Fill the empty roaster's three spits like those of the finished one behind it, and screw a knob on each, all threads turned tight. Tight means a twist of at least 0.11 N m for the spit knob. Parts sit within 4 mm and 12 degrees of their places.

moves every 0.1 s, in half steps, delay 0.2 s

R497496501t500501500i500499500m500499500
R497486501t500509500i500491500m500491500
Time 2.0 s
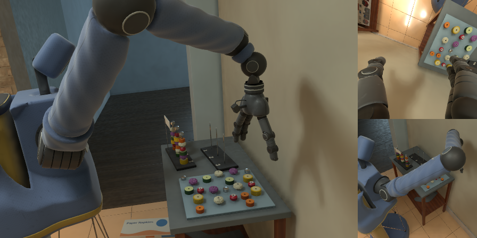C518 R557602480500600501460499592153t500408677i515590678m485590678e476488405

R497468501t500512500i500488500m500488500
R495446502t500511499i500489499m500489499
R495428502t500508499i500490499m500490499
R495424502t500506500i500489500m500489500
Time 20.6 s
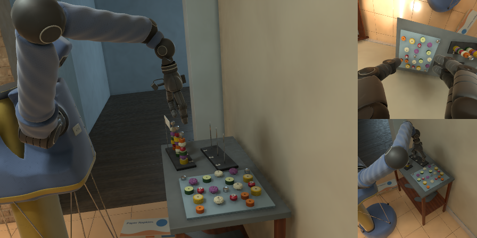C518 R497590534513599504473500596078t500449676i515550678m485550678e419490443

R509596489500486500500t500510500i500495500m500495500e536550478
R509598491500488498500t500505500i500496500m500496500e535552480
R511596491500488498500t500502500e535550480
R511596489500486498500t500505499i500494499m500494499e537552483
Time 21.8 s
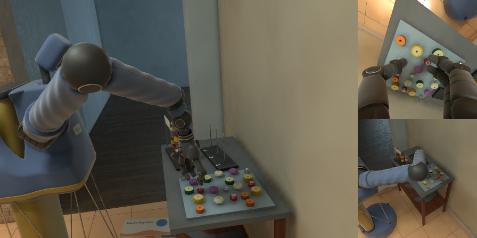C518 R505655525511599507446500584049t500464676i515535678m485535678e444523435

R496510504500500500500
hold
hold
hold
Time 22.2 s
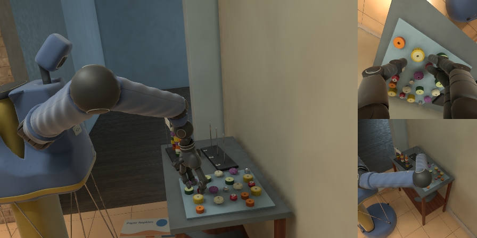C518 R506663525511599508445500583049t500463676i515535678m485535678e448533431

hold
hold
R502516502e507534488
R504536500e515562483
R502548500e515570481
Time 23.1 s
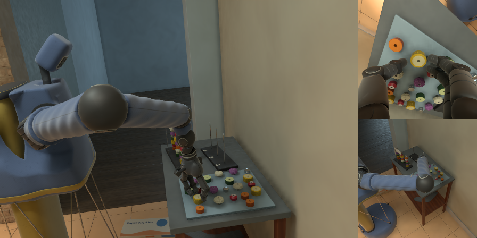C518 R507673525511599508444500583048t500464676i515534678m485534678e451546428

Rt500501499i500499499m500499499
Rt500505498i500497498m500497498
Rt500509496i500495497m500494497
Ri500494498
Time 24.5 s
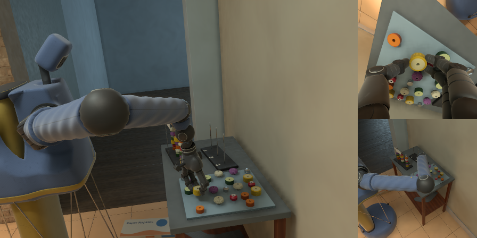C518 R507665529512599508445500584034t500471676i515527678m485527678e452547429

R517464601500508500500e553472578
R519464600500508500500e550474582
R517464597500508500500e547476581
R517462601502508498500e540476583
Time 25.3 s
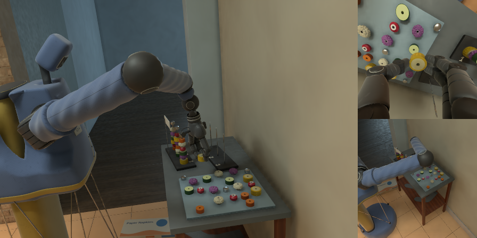C518 R516648573512599506456501590034t500471676i515527678m485527678e473531466

R517464599502508498500e524484588
R517464599500508498500
R519464600500508498500
R517464599500508500500
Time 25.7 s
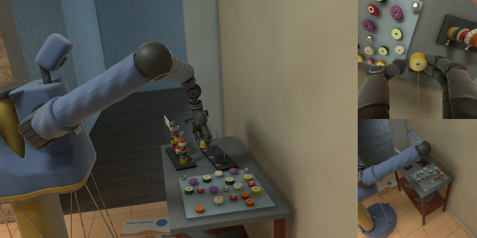C518 R521641595513599505461500592034t500471676i515527678m485527678e479526487

R517464601502508500500e512488595
R517466599500506498500e503482596
R517464599500506498500e491464606
R517464601500508498500e487466607
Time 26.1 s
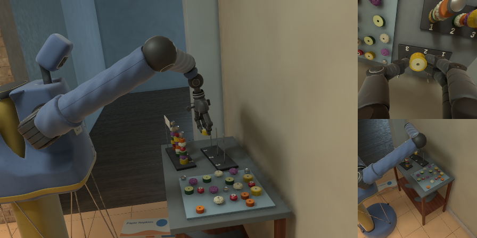C518 R525634617513599504467500594034t500471676i515527678m485527678e483522509

R519466604502508498500e491486604
R517476599502508498500
R518486589500508498500
R515496577500506498500
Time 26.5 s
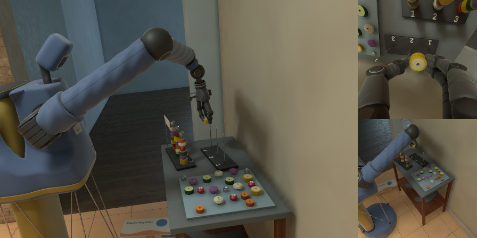C518 R530627640513599504472500596034t500471676i515527678m485527678e480516533

R507508551
R500512524
R499508508
hold
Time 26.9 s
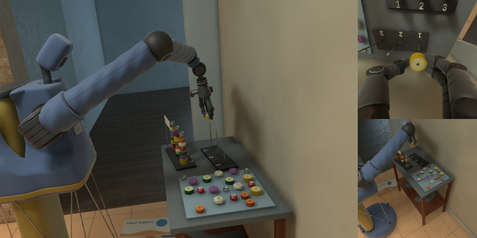C518 R532628654513599503476501597034t500471676i515527678m485527678e479519550

hold
hold
hold
R500510500
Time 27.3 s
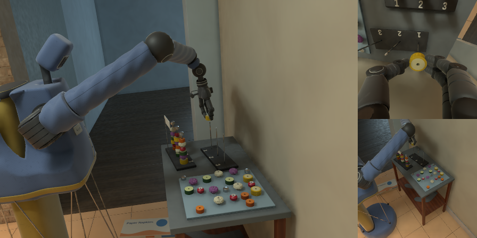C518 R533629654514599503475500597034t500471676i515527678m485527678e480520551

R502520500
R502520502e506514506
R500516502e504510506
R496512502
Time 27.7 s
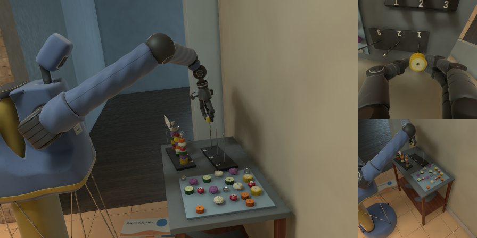C518 R533632654514599503475500597034t500471676i515527678m485527678e481521551

R496510500
R498508500
hold
hold
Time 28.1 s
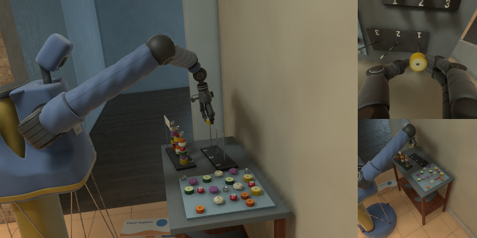C518 R533635654514599503475500597034t500471676i515527678m485528678e481523551

hold
R498520502500500498500
R498548500500500494500
R498574500503500484500
R496588500506500476500e521538485
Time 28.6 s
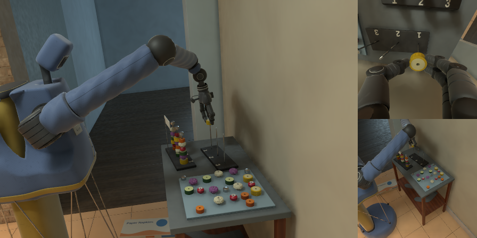C518 R533637654514599504475500597034t500471676i515527678m485528678e482524551

R496594498506500478500e521544493
R498596498505500482500e522554500
R500592500e522560506
R500580500e517554511
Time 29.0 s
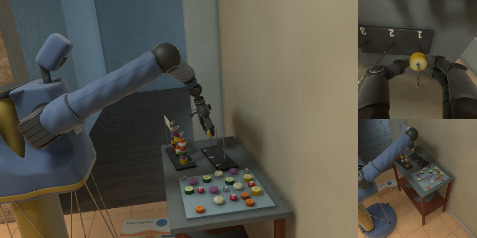C518 R533655654527596506476500597034t500471676i515528678m485528678e486532549

R500558500
R500536500t500506498i500495499m500494498
R500518500t500502500i500498500m500498500
R500504500t500499500i500501500m500501500
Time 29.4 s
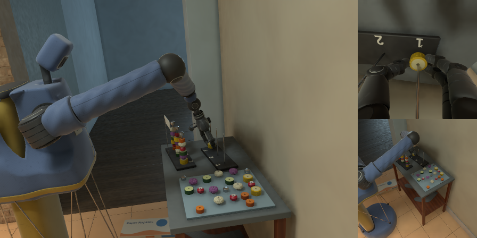C518 R533673654530595508476500597034t500471676i515528677m485528678e490542550

Rt500498500i500502500m500502500
Rt500497500i500504500m500503500
Rt500496500i500505501m500504500
Rt500496500i500506501m500505500
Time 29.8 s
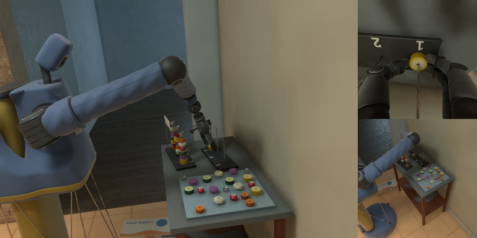C518 R533675654530595508476499597037t500470676i515529677m485530678e490544550

Rt500497500i500507501
Rt500498500i500507501m500501499
Ri500507502
Ri500506502
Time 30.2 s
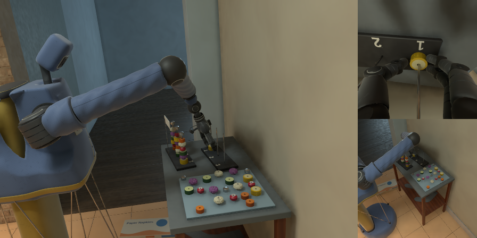C518 R533675654531595508476499597046t500465676i515532677m485535678e490544550

Ri500506502
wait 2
R498476504
R498448504
R496420502i500499500e486456497
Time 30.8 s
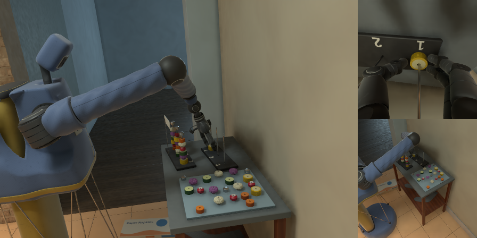C518 R533675654531595508476499597048t500464676i515535678m485534678e490544550

R492402499498500502500i500496499e480442495
R488390499497500510500e478442494
R486392499495500518500e478450498
R484392499495500520500e478454504
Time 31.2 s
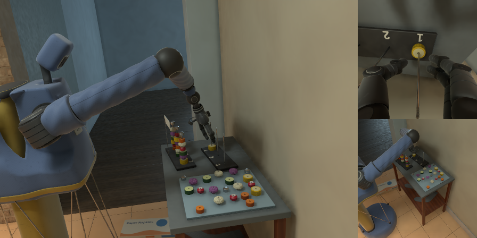C518 R532659654530595508475500597049t500464676i515537679m485534678e487534548

R483398491495502520500e478456500
R481422459495502516500
R483456425497500510500
R484494405
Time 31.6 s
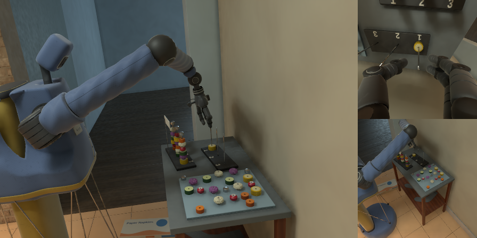C518 R529636652518598505476500597048t500464676i515535678m485534678e482522547

R487520399e508504408
R489536401e508510412
R487538405e508518414
R487542405e506524414
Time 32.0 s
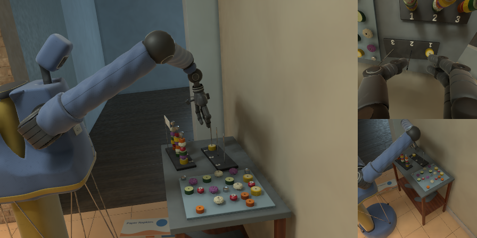C518 R526633632514599504475499597048t500464676i515535678m485534678e482519528

R487542405e502524416
R487542405e500526418
R487542405e498528418
R486540407e494526417
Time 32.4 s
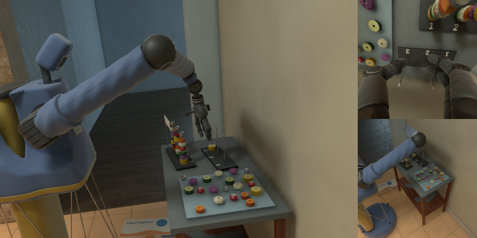C518 R524642611514599504476500597048t500464676i515535678m485534678e482522508

R488540407e490526417
R488540405e488530419
R487540405e484530417
R488536415498498500500
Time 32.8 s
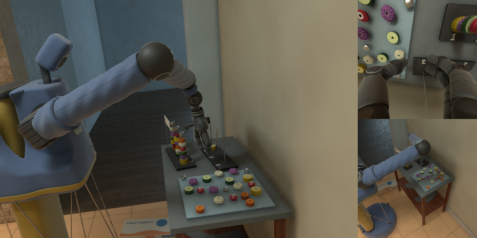C518 R522652589514599504476499597048t500464676i515535678m485534678e480527488

R489530431
R491520453
R496510472
R497504488
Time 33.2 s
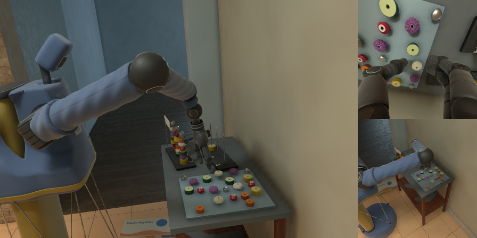C518 R519661570514599504475500597048t500464676i515535678m485534678e476532471

hold
hold
hold
hold
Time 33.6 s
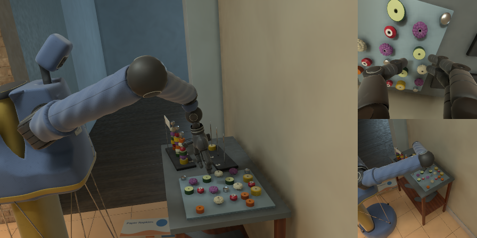C518 R519662566514599503475500597048t500464676i515535678m485534678e475534468

R496518502e506512500
R496538502e512524503
R496548502e516534505
R498546504t500504500i500496500m500497500e514532501
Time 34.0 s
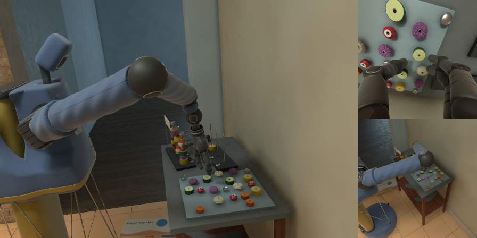C518 R519666566514599503475500597048t500464676i515535678m485534678e476535468

R498538504t500512500i500488500m500489500e512528501
R498524502i500488500e508520501
R496510500t500512500i500488500m500489500
R496502500t500502499i500499499m500501500
